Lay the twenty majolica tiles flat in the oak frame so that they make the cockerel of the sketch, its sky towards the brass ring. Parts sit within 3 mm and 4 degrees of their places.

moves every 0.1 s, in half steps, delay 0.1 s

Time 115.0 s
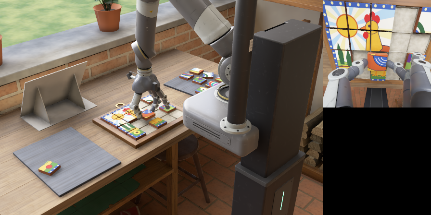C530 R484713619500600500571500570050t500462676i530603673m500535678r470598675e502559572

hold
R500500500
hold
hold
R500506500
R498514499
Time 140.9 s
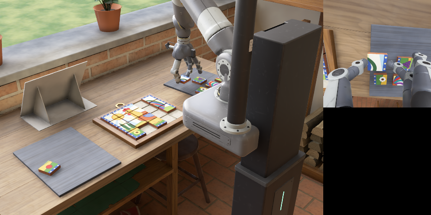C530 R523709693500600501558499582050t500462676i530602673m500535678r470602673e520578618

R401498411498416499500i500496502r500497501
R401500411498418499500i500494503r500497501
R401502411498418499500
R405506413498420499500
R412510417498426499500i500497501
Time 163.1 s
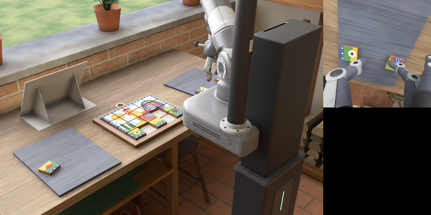C530 R567710707500600500556500583061t500457676i530625657m500541678r470625657e545584631

R545512536502522501500
R531508526502514501500
R516504514501508498500
R507502504501504498500
hold
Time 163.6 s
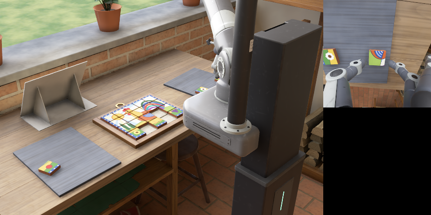C530 R577712714500600500568500573061t500457676i530625657m500541678r470625657e549591635

hold
hold
hold
R498514499
R498526499
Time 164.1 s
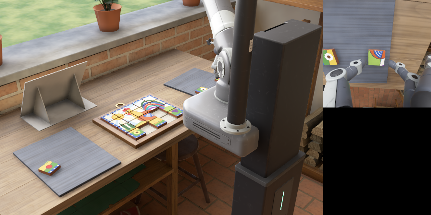C530 R577712714500600500569500573061t500457676i530625657m500541678r470625657e549591635

R498530499
R500524500t500504500m500496500
R501516498t500505500m500495500
R500510500t500505500m500495500
Rt500505500m500495500
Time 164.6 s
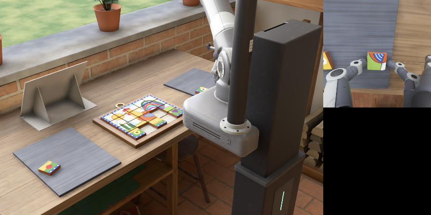C530 R576719714500600500568500573055t500459676i530625657m500538678r470625657e549595637

Rt500499500m500495500
Rt500501500m500499500
Rt500503499i500499501m500495499r500498501
R498500499t500507499i500494505m500491498r500495505
R498490499t500509498i500493506m500488497r500493506
R499476497i500492506m500488497r500492506
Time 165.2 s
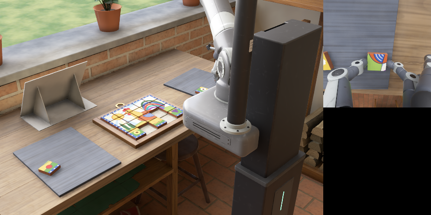C530 R576719714500600500568500573051t500461676i530622659m500536678r470622659e549595637

R496462494500496500500t500509498i500492506m500488497r500492506
R488456485500492500500i500492506r500492506
R470462464500482500500i500492505r500492505
R449476440500470500500i500492505r500492505
R427488418500460500500i500492505r500492505
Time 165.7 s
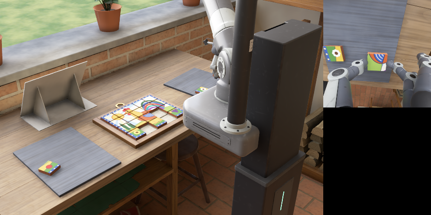C530 R570709706500600501557499582050t500462676i530608669m500535678r470608670e545582630

R417496404498454499500i500492505r500492505
R410498397498450499500i500492505r500492505
R410500397498448499500i500492504r500494503
R410500397498448499500
R410500397498450499500
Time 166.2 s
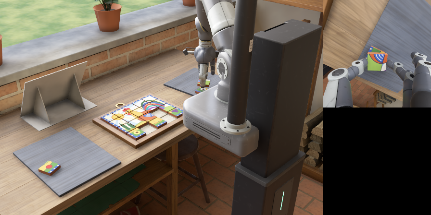C530 R548709681500600501518499598050t500462676i530598675m500535678r470598675e539567617

R410500397498450499500i500498501r500498500
R411500395497448501500
R411500395497448501500r500498501
R410502397498450499500
R413506402498452499500
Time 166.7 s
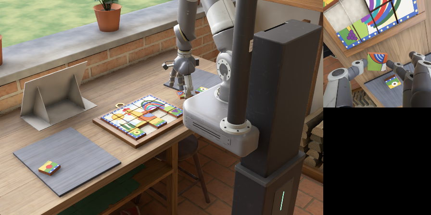C530 R520709650500600501463499593050t500462676i530595676m500535678r470595676e531555600

R418510406498454499500
R429512418498460499500
R441514431498466499500
R458514450497476501500
R471512467499484502500
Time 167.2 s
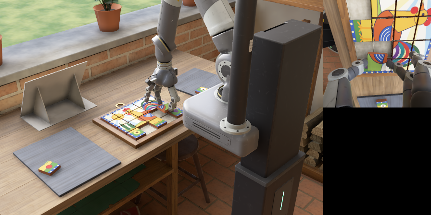C530 R502713629500600500433500574050t500462676i530595676m500535678r470595676e522554592

R485508482500490500500
R492502491
R496500499499500502500
hold
hold
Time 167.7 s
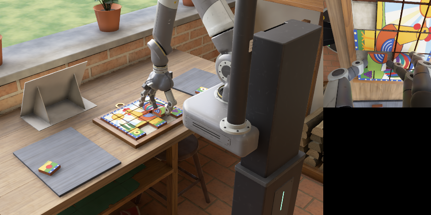C530 R499714627500600500430500571050t500462676i530595676m500535678r470595676e521555592

hold
hold
R503504499
R503510499
R503514499
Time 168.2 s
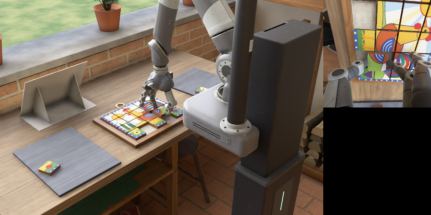C530 R499715627500600500430500571050t500462676i530595676m500535678r470595676e521555592

R500514500t500506499m500491498
R500508500t500502500m500497500
R501504498502500501500t500499500m500501500
R501500498509500510500t500498500m500502500
R500494500518500517500t500497500m500503500
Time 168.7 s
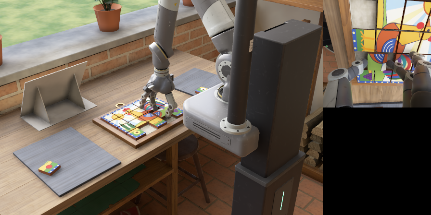C530 R499717626496600505430494571053t500461676i530595676m500537678r470595676e522556594

R496492507513500513500
R485496514i500510495m500502500r500510495
R478500520i500517491r500517491
R481500519t500499500i500516491m500501500r500516491
R490500511
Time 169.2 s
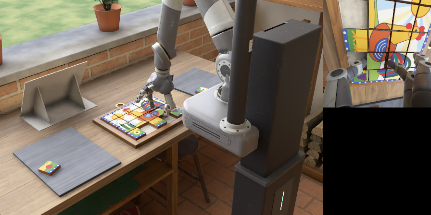C530 R496716630490599510431486571058t500458676i530607670m500539678r470607671e524555594

R496500505
Ri500503498r500503498
Rr500502498
hold
hold
